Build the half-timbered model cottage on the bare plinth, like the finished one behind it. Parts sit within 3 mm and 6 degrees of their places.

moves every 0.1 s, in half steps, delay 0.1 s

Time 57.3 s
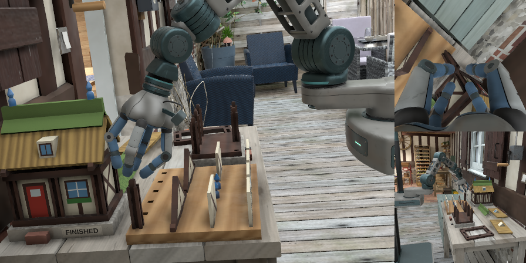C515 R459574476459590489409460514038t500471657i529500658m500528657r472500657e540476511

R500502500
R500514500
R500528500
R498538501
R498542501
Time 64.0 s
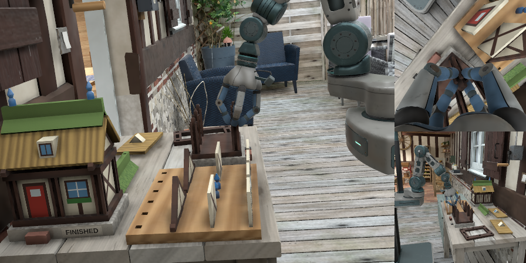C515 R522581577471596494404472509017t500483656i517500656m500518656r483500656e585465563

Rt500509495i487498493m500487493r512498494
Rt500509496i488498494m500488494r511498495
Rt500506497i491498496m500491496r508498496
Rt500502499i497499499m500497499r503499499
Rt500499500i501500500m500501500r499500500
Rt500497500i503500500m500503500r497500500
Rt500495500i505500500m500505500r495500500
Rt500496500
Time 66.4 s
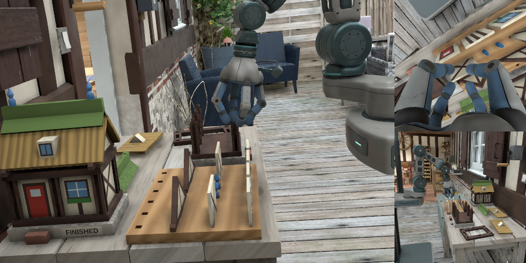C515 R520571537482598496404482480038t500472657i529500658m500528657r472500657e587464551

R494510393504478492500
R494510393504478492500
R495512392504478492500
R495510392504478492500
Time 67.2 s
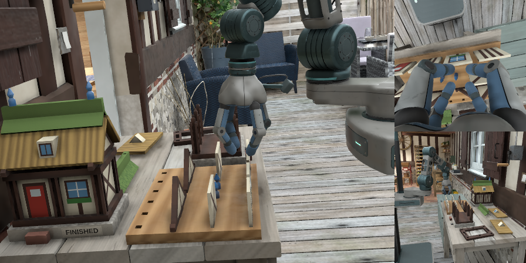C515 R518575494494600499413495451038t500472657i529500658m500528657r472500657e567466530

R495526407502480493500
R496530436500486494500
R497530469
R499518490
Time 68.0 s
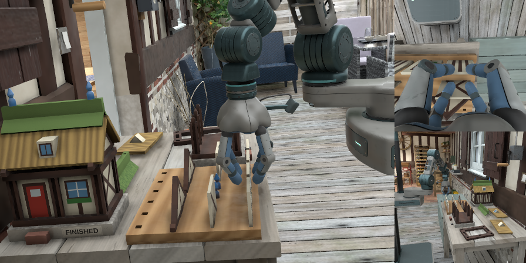C515 R517583473499600501421500439038t500472657i529500658m500528657r472500657e556471513

hold
R501516502500498500500
R501532502499498498500
R500538500
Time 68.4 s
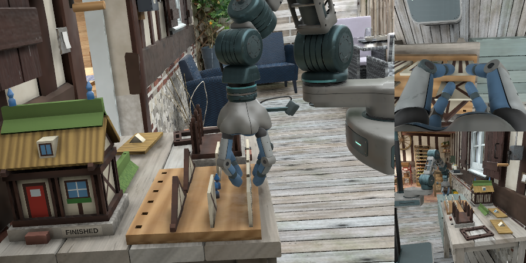C515 R518585473500600500422500438038t500472657i529500658m500528657r472500657e555471513

R498534501
R501520502
hold
hold
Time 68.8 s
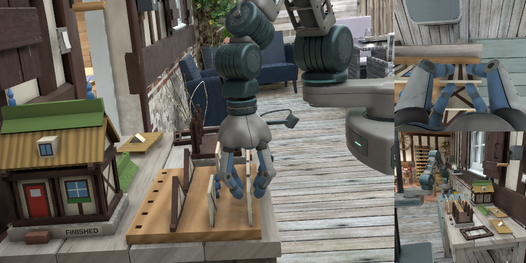C515 R518591474500600500422500438038t500472657i529500658m500528657r472500657e552474510

Rt500506500i494500500m500495500r505500500
Rt500512500i488500500m500489500r511500500
Rt500512500i488500500m500489500r511500500
Rt500511500i488500500m500488500r511500500
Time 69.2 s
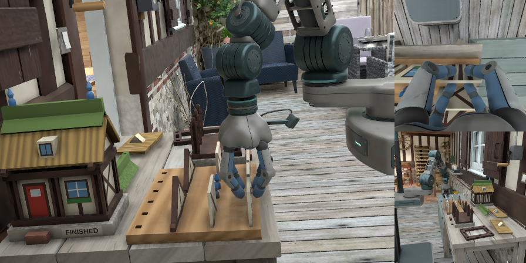C515 R518591474500600500422500438024t500479658i522500658m500522657r478500657e552473510

Rt500502499i496500498m500496499r503500499
Rt500506497i490500495m500490495r510500495
Rt500511493i482500489m500483489r518500489
Rt500514492i479500488m500480488r521500488
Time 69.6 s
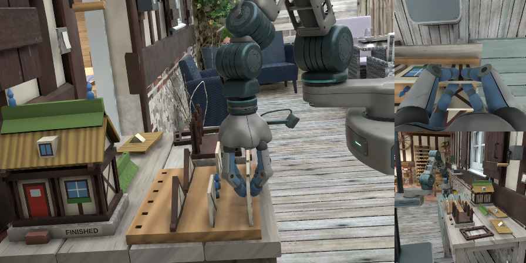C515 R518591474500600500422500438011t500485656i515500656m500515656r485500656e552473510

R500496500r519500489
R500484500i481500489
R500470500r518500490
R500462500
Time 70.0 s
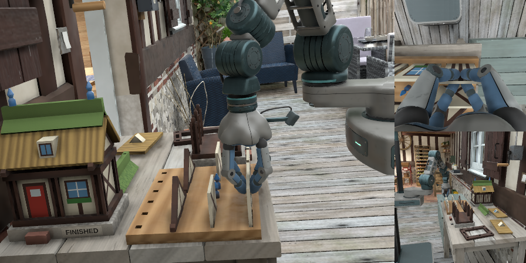C515 R518588473500600500422500438010t500486656i514500656m500515656r485500656e553473511

R500464500
R500478500
R500492500
hold
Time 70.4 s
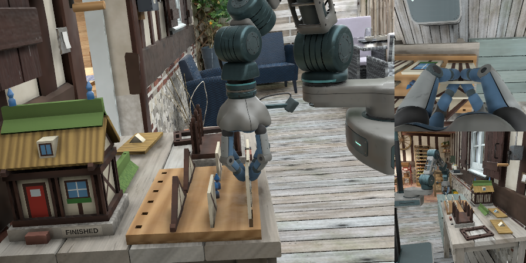C515 R518582473500600500422500438010t500486656i514500656m500515656r485500656e556471514

hold
R498482501
R496462501
R490434503
R485412507
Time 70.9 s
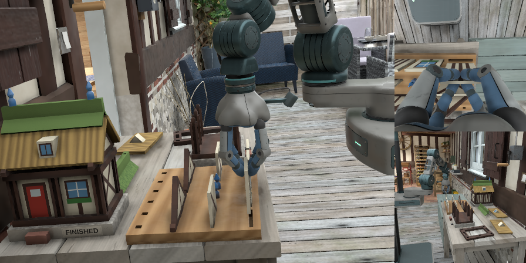C515 R517577474500600500422500438010t500486656i514500656m500515656r485500656e558469517

R480400517
R477400525
R470406536
R465414548
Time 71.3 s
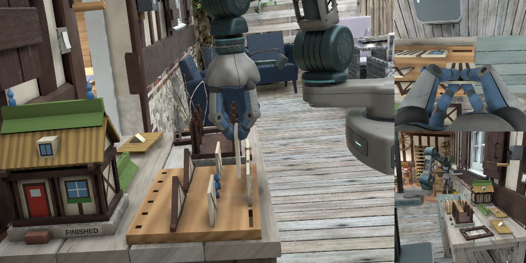C515 R512556478500600499422499438010t500486656i514500656m500515656r485500656e564466524

R460428565
R455444577500500497500
R453466587
R452484592502498499500e486508530
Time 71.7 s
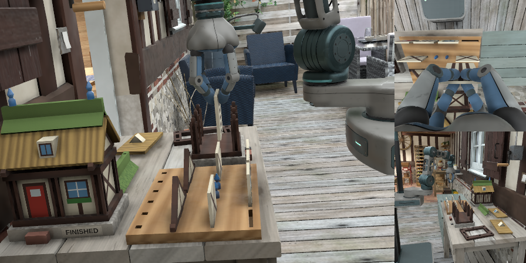C515 R505542490501600499422500438010t500486656i514500656m500515656r485500656e564465528

R456496597502498499500
R461502600
R467506601
R473506601502500499500
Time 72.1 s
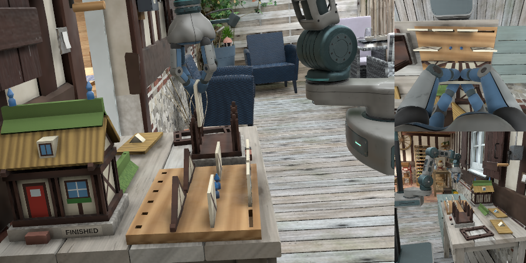C515 R494541513502600500422501437010t500486656i514500656m500515656r485500656e561467537

R480506603
R484504605
R489504606
R492504606502500499500
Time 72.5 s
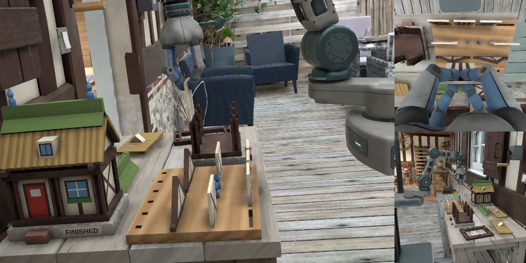C515 R490542535503600500422502437010t500486656i514500656m500515656r485500656e559468544

R497506605
R498506603
R502506605502500499500
R505504605502498499500
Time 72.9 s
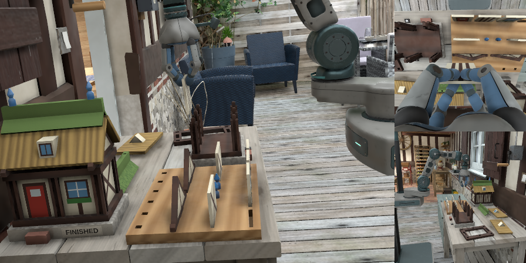C515 R489543555504600500422503437010t500486656i514500656m500515656r485500656e558470550

R508506606
R509506604
R510512599502500499500t500511494i481499489r518499490
R509520589i481499489r518499490e491520542
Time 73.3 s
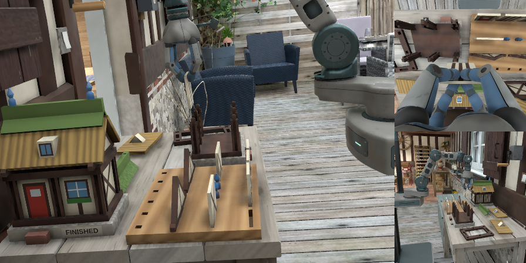C515 R491545581505600500423504436010t500486656i514500656m500515656r485500656e555473560

R506528560i481499489r518499490
R504530530i481499489r518499490
R501518507i481499489r518499490
R500506500500500500500i481499489r518499490
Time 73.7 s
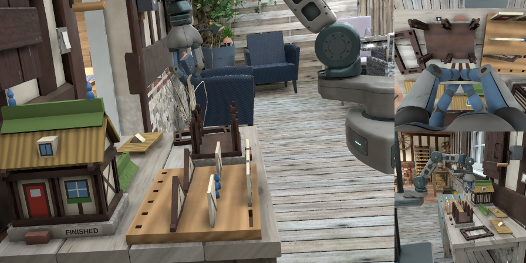C515 R492550592505600501423505436010t500486656i514500656m500515656r485500656e555476565

Ri481498489r518498490
Ri481498489r518498490
Ri481498489r518498490
R503502500500500506500i481498489r518498490
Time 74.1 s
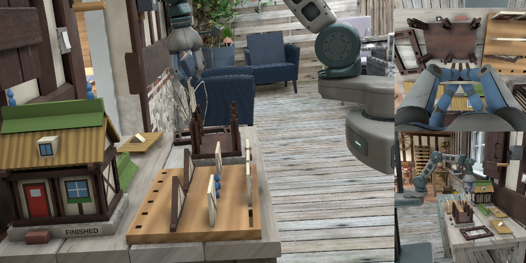C515 R492550592505600500423504436010t500486656i514500656m500515656r485500656e555476565

R506504500499500511500i481498489r518498490
R506502500i481498489r518498490
Ri481498489r518498490
Ri481498489r518498490
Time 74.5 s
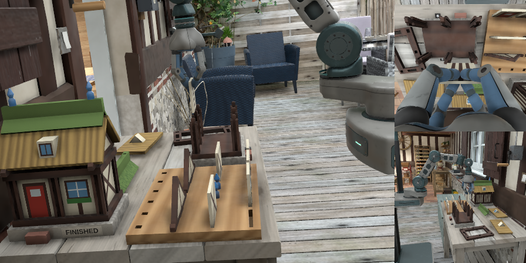C515 R492551592500600500423500436010t500486656i514500656m500515656r485500656e558474566

Ri481498489r518498490
R501500502498500501500i481498489r518498490
R500500500i481498489r518498490
R500506500i481498489r518498490
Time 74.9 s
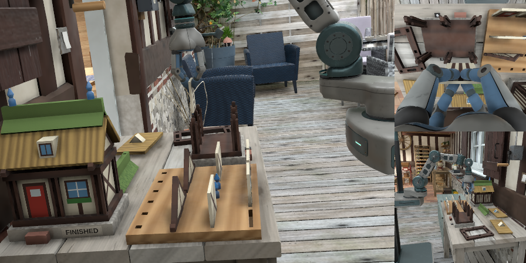C515 R492551592500600499423500436010t500486656i514500656m500515656r485500656e558474566

R502514499i481498489r518498490
R502522499i481498489r518498490
R500526500i481498489r518498490
R500528500i481498489r518498490
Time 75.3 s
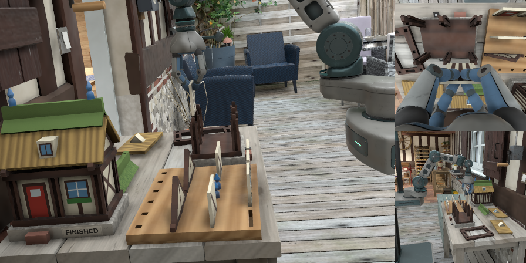C515 R492554592500600499423500436010t500486656i514500656m500515656r485500656e558475567

R500528500i481498489r518498490
R501534502i481498489r518498490
R500546500i481498489r518498490
R500560500i481498489r518498490
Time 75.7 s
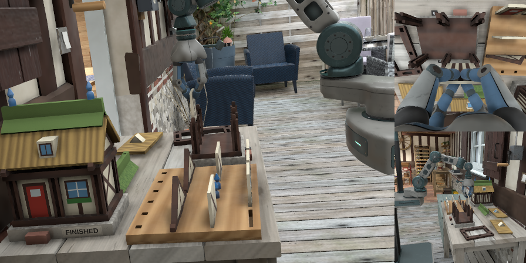C515 R492562592500600499423500436010t500486656i514500656m500515656r485500656e556476567

R500570500i481498489r518498490
R500568500i481498489r518498490
R500556500i481498489r518498490
R500542500i481498489r518498490
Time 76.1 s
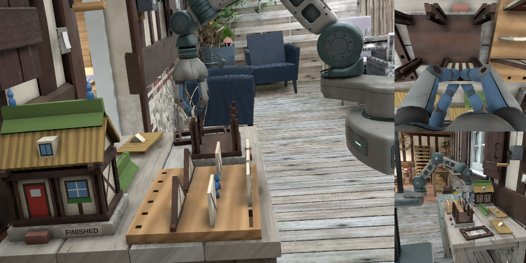C515 R492576592500600499423500436010t500486656i514500656m500515656r485500656e552480569

R500528500i481498489r518498490
R500516500i481498489r518498490
Ri481498489r518498490
Ri481498489r518498490
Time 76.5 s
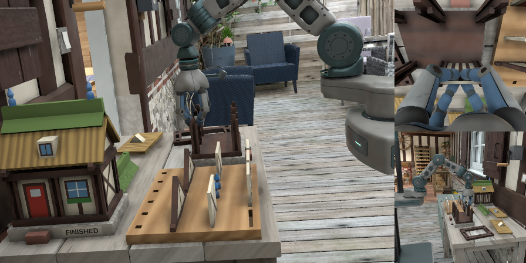C515 R492581592500600499423500436010t500486656i514500656m500515656r485500656e551481570

Ri481497489r518497490
Ri481497489r518497490
Rt500506497i490499495m500490495r509499495
Rt500501500i501500500m500501500r501500500
Rt500498500i502500500m500502500r498500500
Rt500496500i504500500m500504500r496500500
Rt500491500i509500500m500508500r491500500
Rt500489501i511500501m500510501r490500501
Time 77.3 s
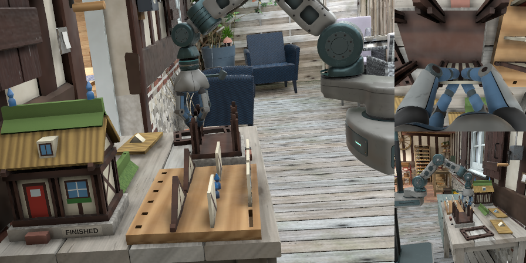C515 R492581592500600499423500436016t500483656i517500656m500518656r482500656e551481570

Rt500492501m500508501
Rt500497501i504500501m500504501r497500501
R500490500
R500472500
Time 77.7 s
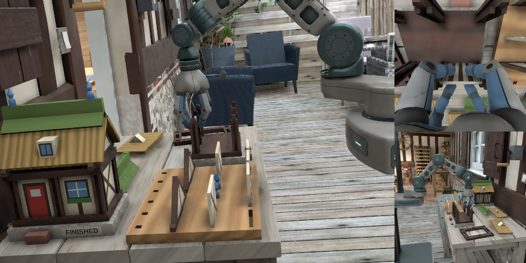C515 R492581592500600499423500436033t500474657i527500657m500526657r474500657e551481570

R504452492
R509438479
R520444455t500497500i502500500m500502500r497500500
R532466426
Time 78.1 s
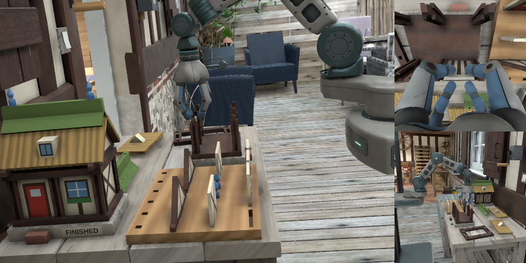C515 R493572590500600499423499436033t500474657i526500658m500526657r474500657e555477567

R541488406
R543504399500502500500e546476464
R544512397
R546516399
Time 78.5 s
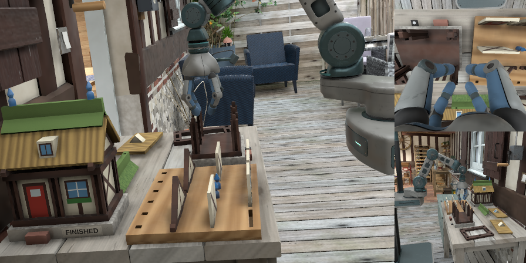C515 R501569572499600500423499436038t500471657i528500658m500528657r471500657e565470559

R544518397
R543518399
R544516400499502498500
R544516397
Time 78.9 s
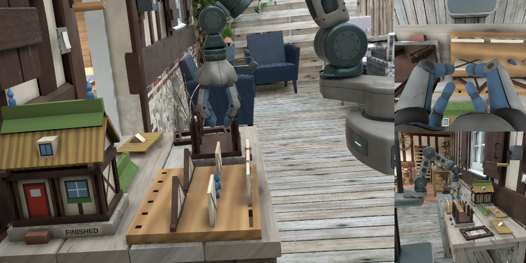C515 R512573547499600500422499437038t500471657i528500658m500528657r471500657e573466550

R543520399
R541526403
R534532422
R520534452498500501500
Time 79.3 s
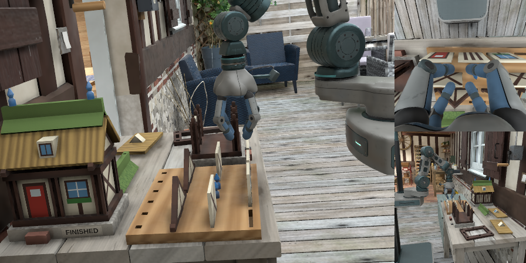C515 R521578526500600500422500438038t500471657i528500658m500528657r471500657e573465544

R509528479
R503514495
hold
hold
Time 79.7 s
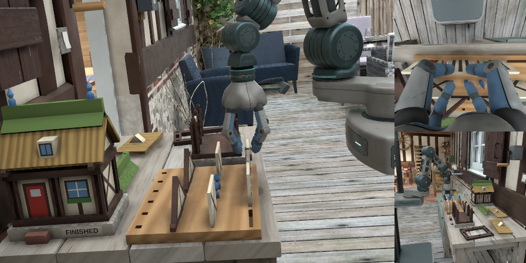C515 R523582522499600500422499438038t500471657i528500658m500528657r471500657e571466542

hold
hold
R500516500502502499500
R500532500
R497538500
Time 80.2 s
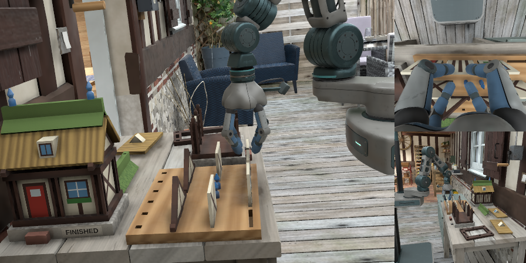C515 R523584522499600500421499438038t500471657i528500658m500528657r471500657e570466542

R500532500
R500520500
hold
hold
